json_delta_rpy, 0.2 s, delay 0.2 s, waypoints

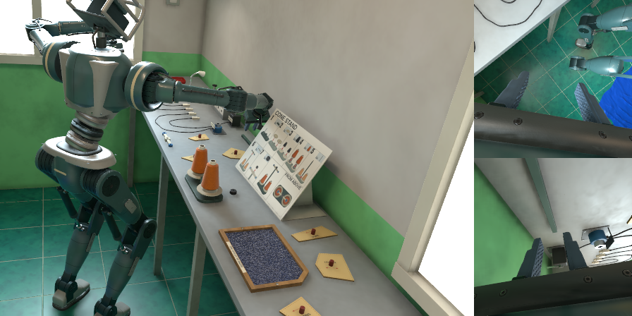R 597 -390 82, 39 42 -82, -77 64 -4, 32. L 367 232 242, -2 -34 -94, -100 0 2, 72. Base. Camera -1265 -1261 861, 82 40 -42, 49 -86 13

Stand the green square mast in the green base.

{"right": {"position": {"x": 10.4, "y": 6.3, "z": -57.7}, "rotation": {"roll": -0.1, "pitch": -0.1, "yaw": 0.4}}, "left": {"position": {"x": 0.0, "y": 0.5, "z": -0.9}, "rotation": {"roll": 0.1, "pitch": -0.1, "yaw": 0.2}}, "base": {"forward": 0.0, "left": 0.1, "turn_left": 0.0}}
